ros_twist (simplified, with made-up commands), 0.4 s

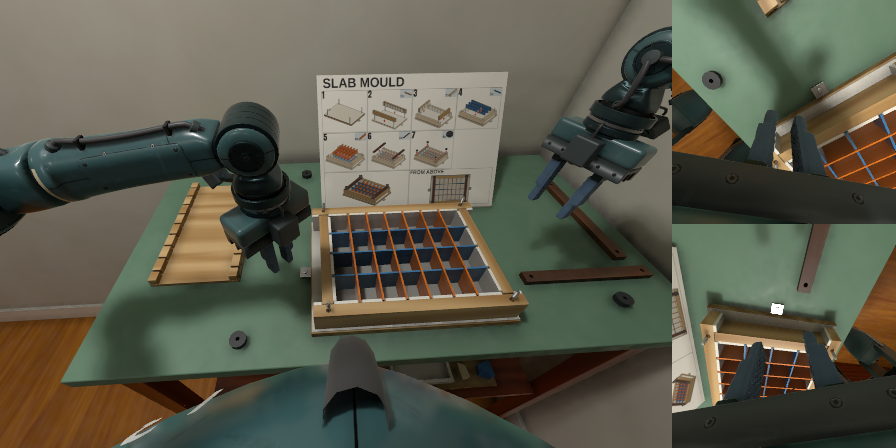R 478 -333 169, -10 15 -98, -86 -50 1, 41. L 378 107 117, 0 -1 -100, 76 -65 1, 17. Base. Head 3 46. Camera 110 4 478, 70 3 -72, 5 -100 0

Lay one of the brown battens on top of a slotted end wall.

right_twist: {linear: {x: 0.078, y: -0.160, z: -0.056}, angular: {x: 0.23, y: 0.04, z: -1.47}}
right_gripper: {position: 0.041}
left_twist: {linear: {x: -0.047, y: 0.158, z: 0.026}, angular: {x: 0.01, y: 0.02, z: 0.96}}
left_gripper: {position: 0.017}
cmd_vel: {linear: {x: 0.000, y: 0.000}, angular: {z: 0.000}}
head: {pan: 0.00, tilt: 0.00}
